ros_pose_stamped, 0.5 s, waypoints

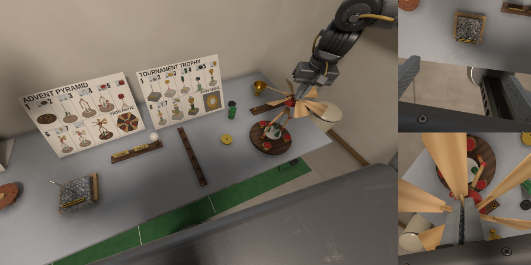R 451 -506 1075, 4 -2 -100, 46 89 -1, 3. L 471 423 1249, 0 0 -100, 0 -100 0, 110. Base. Head -17 54. Camera 119 -22 1490, 56 -17 -81, -30 -96 0
right_pose: {position: {x: 0.4515, y: -0.5060, z: 1.0749}, orientation: {x: 0.235, y: 0.972, z: -0.008, w: 0.020}}
right_gripper: {position: 0.0028}
left_pose: {position: {x: 0.4705, y: 0.4225, z: 1.2493}, orientation: {x: 1.000, y: 0.000, z: 0.000, w: 0.000}}
left_gripper: {position: 0.1100}
base: {forward: 0.0000, left: 0.0000, turn_left: 0.000}
head: {pan: -0.300, tilt: 0.950}

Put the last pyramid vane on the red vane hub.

right_pose: {position: {x: 0.4529, y: -0.5062, z: 1.0636}, orientation: {x: 0.235, y: 0.972, z: -0.007, w: 0.021}}
right_gripper: {position: 0.0000}
left_pose: {position: {x: 0.4708, y: 0.4227, z: 1.2492}, orientation: {x: 1.000, y: 0.000, z: 0.000, w: 0.000}}
